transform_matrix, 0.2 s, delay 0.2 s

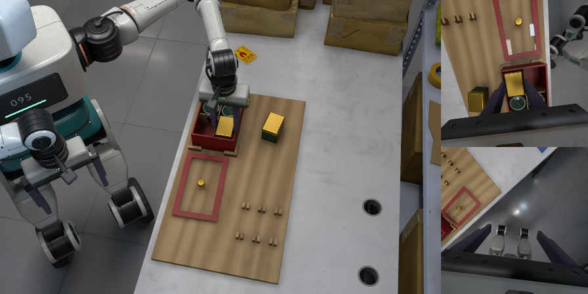R 373 17 261, 0 0 -100, 0 -100 0, 128. L 276 468 94, 0 0 -100, -67 -75 0, 50. Base. Camera 1016 66 1272, -48 25 -84, 50 87 -3
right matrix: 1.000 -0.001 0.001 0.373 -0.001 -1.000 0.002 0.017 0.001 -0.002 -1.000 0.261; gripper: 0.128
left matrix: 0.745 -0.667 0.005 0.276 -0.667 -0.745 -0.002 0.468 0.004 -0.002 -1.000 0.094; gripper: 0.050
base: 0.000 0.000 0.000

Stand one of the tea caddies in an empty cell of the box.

left matrix: 0.745 -0.667 0.005 0.277 -0.667 -0.745 -0.001 0.467 0.004 -0.002 -1.000 0.095; gripper: 0.062
